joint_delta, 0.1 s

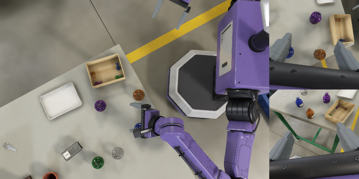R joints 144 80 62 142 110 46 -21, 381 -87 255, 35 79 -50, 92 -39 3, 94. L joints 139 88 66 129 64 87 27, 479 302 216, 62 -16 -77, 6 -97 25, 94. Torso joints 675. Camera 470 323 1265, 1 -12 -99, -100 -8 -1

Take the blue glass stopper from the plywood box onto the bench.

R500501500500501500498500 L462339482444506455612500
